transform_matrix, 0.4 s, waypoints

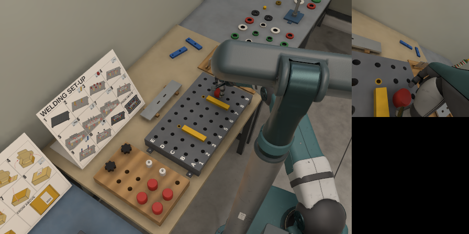R 619 461 913, 2 3 -100, 79 61 3, 33, tips 15 13 124, 15 80 126, 7 43 73. Base. Camera -366 183 2050, 53 27 -80, 45 -89 0
matrix: -0.610 0.793 0.019 0.619 0.793 0.609 0.026 0.461 0.010 0.031 -0.999 0.913; gripper: 0.033; thumb: 0.015 0.013 0.124; index: 0.015 0.080 0.126; middle: 0.007 0.043 0.073
base: 0.000 0.000 0.000

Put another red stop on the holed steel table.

matrix: -0.731 0.683 0.006 0.459 0.683 0.730 0.022 0.455 0.011 0.020 -1.000 0.927; gripper: 0.034; middle: 0.006 0.043 0.074
